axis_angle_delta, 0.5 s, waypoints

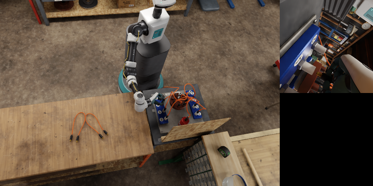R 599 -204 964, 59 78 -20, -80 60 -2, 2, tips 17 36 105, 18 61 107, 7 45 62, -10 43 56, -22 42 51. Base. Camera 1023 -812 2387, -35 29 -89, 47 88 10

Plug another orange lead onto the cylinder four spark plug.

position: 0.0 0.0 0.0; gripper: 0.0; thumb: 0.5 2.5 -1.6; index: 0.8 -3.0 -2.8; middle: 0.0 0.0 0.0; ring: 0.0 0.0 0.0; little: 0.0 0.0 0.0
base: 0.0 0.0 0.0
